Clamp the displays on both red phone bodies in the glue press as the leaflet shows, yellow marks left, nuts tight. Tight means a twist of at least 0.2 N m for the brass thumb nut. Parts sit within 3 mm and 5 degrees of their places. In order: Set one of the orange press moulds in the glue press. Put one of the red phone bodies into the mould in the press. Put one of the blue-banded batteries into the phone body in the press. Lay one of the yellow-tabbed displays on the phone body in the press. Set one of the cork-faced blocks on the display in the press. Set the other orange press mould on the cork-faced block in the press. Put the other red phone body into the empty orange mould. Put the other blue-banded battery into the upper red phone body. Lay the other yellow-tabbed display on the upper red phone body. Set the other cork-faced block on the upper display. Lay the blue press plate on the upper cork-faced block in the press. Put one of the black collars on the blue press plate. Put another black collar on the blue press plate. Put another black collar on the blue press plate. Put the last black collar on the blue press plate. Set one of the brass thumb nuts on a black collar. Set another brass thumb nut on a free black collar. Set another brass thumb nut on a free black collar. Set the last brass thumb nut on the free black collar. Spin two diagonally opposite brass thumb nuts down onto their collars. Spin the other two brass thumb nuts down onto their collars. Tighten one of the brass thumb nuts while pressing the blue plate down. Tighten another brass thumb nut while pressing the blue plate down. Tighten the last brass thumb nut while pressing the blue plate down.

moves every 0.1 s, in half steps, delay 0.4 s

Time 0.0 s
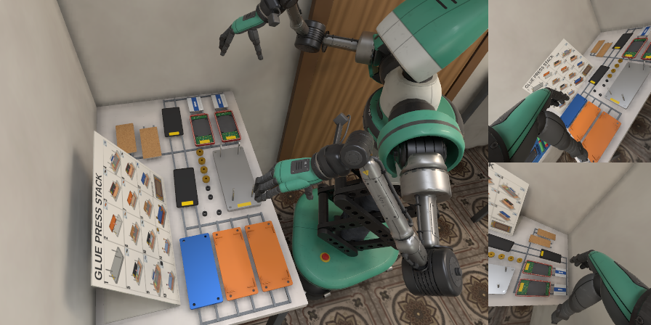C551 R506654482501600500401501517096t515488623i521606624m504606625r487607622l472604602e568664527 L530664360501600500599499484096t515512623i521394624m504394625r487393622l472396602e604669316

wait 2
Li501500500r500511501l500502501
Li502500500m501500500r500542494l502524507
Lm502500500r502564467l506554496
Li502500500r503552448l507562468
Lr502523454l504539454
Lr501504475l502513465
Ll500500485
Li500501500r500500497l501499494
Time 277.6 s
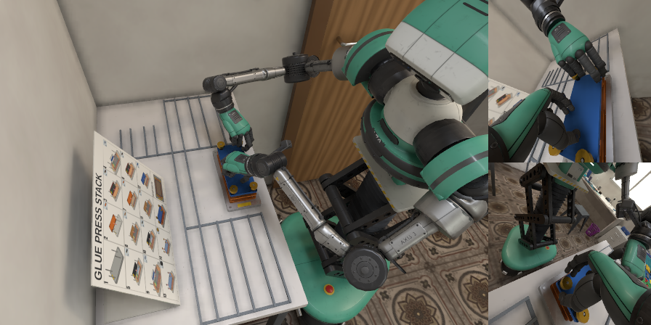C551 R507717447501600500578499437038t515520624i524573625m506573625r490540566l478539560e554679502 L505718412492599507574511434038t515480624i523428625m506427625r490460566l478461560e576685325

hold
R498502500 Lt503496501
hold
hold
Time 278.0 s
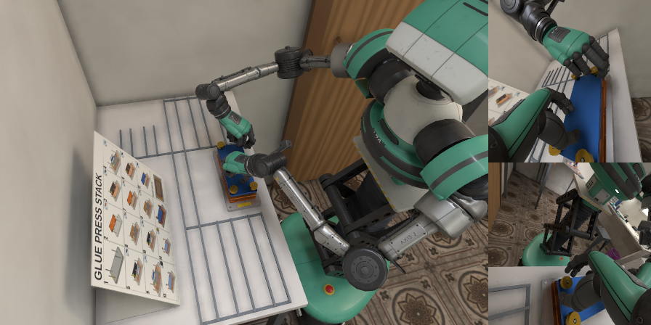C551 R507717447501600501593499463038t515520624i524573625m506573625r490540566l478539560e548673500 L505718412492599507574511434038t515480624i523428625m506427625r490460566l478461560e576685325

hold
L500520500
hold
hold
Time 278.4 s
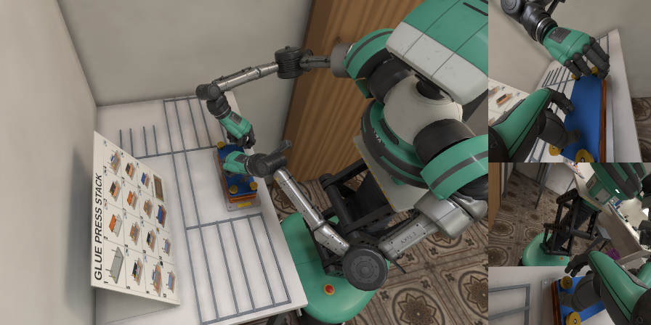C551 R507717447501600501593499463038t515520624i524573625m506573625r490540566l478539560e548673500 L505718412492599507574511434037t515479625i523428625m506427625r490460566l478461560e576685325

Lt503497500
hold
Lt503497499
hold
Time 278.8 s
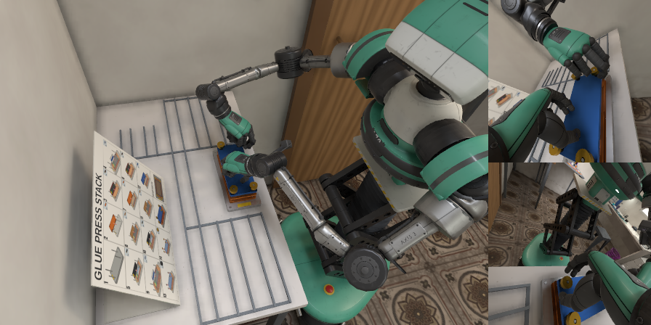C551 R507717447501600501593499463038t515520624i524573625m506573625r490540566l478539560e548673500 L505718412492599507574511434037t515479625i523428625m506427625r490460566l478461560e576685325

hold
hold
hold
hold
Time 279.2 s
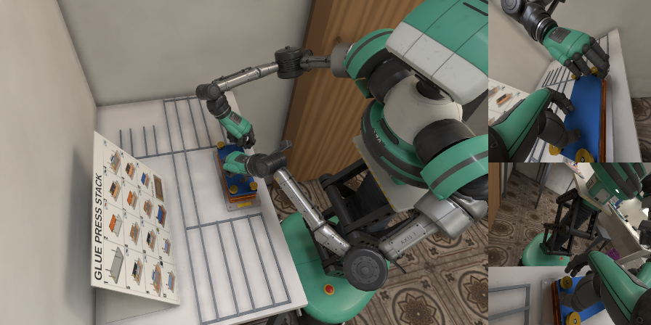C551 R507717447501600501593499463038t515520624i524573625m506573625r490540566l478539560e548673500 L505718412492599507574511434037t515479625i523428625m506427625r490460566l478461560e576685325

R500502502t500501500i500499500m500499500 Lt503497501
R501502504t500507500i500493500m500494500e500492508
Rt500512500i500488500m500489500
Rt500512500i500488500m500489500
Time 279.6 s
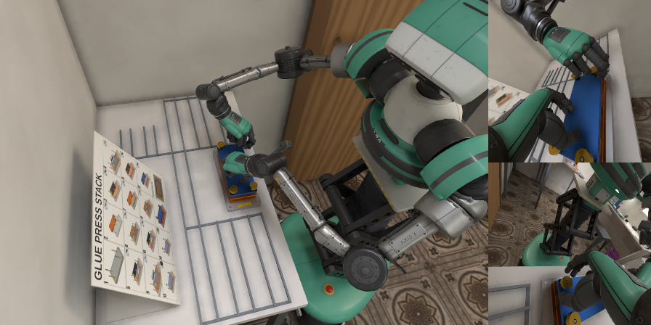C551 R507717447501600501593499463038t515520624i524573625m506573625r490540566l478539560e548673500 L505718412492599507574511434037t515479624i523428625m506427625r490460566l478461560e576685325

Rt501503499i500498499m500499499
Rt502513496i499497498m500498498r500501498l501500498 Lt503498500
Rt503526490i498491496m500492495r500500497
R500502500498518500500t504534485i498486495m499487494l501500497e505488517
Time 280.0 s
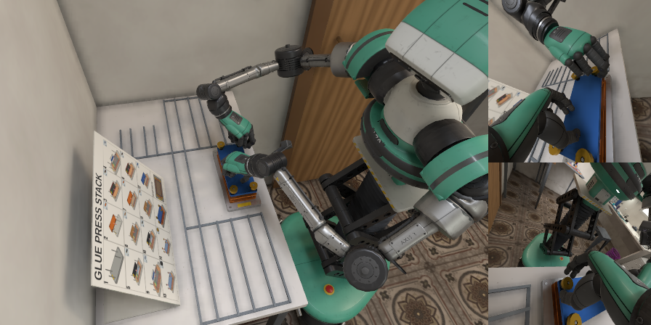C551 R508717447501600501593499463027t515525624i524567625m506568625r490540566l478539560e548672501 L505718412492599507574511434037t515479624i523428625m506427625r490460566l478461560e576685325

R500500500498544500500i498487495r500500497
R500500498498558500500t503534485i498485494m499485494r500500497l501500498e528486542
R501500496500562500500l501500498
R501500496500564500500i497486495r500500497l500500498
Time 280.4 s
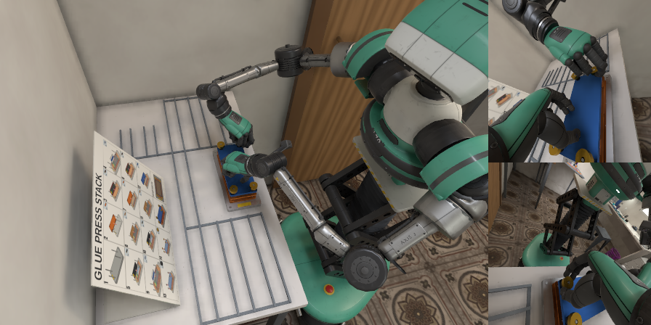C551 R507717448501600501593499463018t516530624i523562624m506563623r490540564l479540558e548672501 L505718412492599507574511434037t515479624i523428625m506427625r490460566l478461560e576685325

R499500496498566500500m500484493l500500498
R497500495498564500500
R496500497498564500500r500501497l500501498
R496500497498564500500
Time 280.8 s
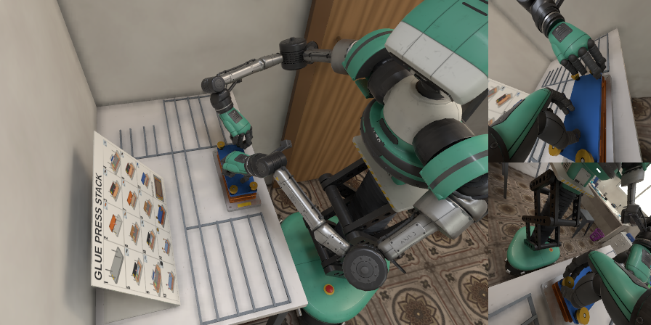C551 R508717448501600500573500432015t515531623i524559624m505563624r490540561l479540556e553669508 L505718412492599507574510433037t515480624i523428625m506427625r490460566l478461560e576685325

R496500497500564500500 Lt503497501
R496502497500564500500t504533485r500501499l500501499
R495502497500564502500
R495500497500564502500
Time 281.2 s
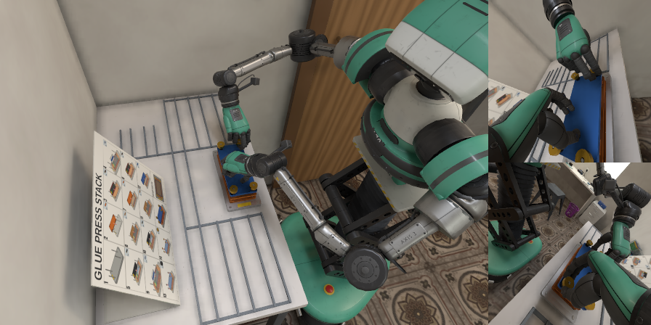C551 R508717448501600500535500406015t515531623i523560624m506563624r490540559l479540553e562666517 L505718412492599507574511434037t515479624i523428625m506427625r490460566l478461560e576685325

R494500499498564502500i499488495m499485493r499501499l500501499
R494500499498564500500
R494502499500564500500t505532486r500502499 Lt503498500
R494502499500564500500
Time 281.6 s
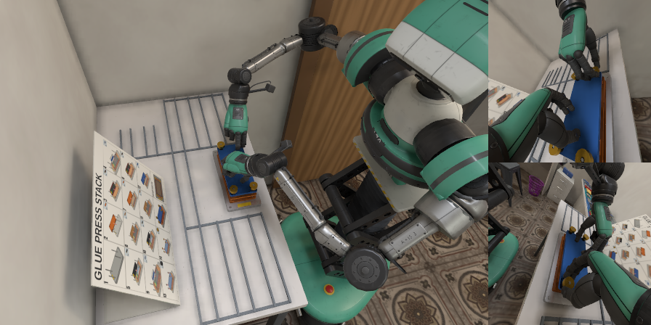C551 R508717447501600500489500401015t514531623i523559624m506563624r490541557l478541552e570659525 L505718412492599507574511434036t515479625i523428625m506427625r490460566l478461560e576685325

R494500499500564500500 Lt503499499
R494502501500564500500
R494500501500564500500
R494500501500546502500
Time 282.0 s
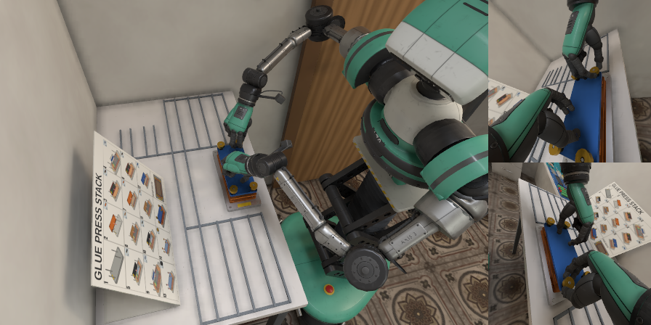C551 R508717447501600500446500416015t514531623i524559624m506563624r490542556l478542551e574651528 L505718412492599507574511434036t515479625i523428625m506427625r490460566l478461560e576685325

R494500501500522502500
Rt507531486i498490496 L498518502t503499501
hold
hold
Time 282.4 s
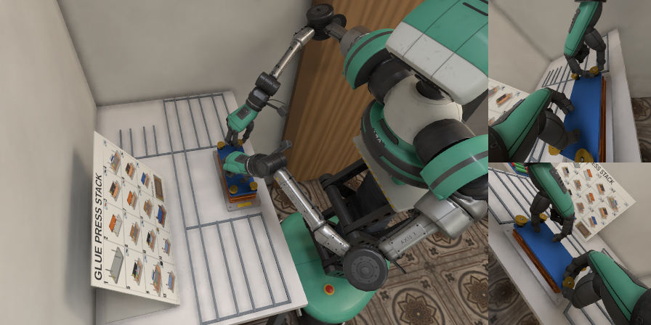C551 R508717447500600499414500449015t513531623i524559624m506563624r490543556l478542551e575651529 L505718412492599507574511434037t515479624i523428625m506427625r490460566l478461560e576685325

R495500505t503517495i499495498m500492497
R497500505502498498500t499500500i500499500m500499500
R495500505502494498500t499499500i500501500m500501500
R495502505500486498500t499498500i500501500m500501500 Lt503498501
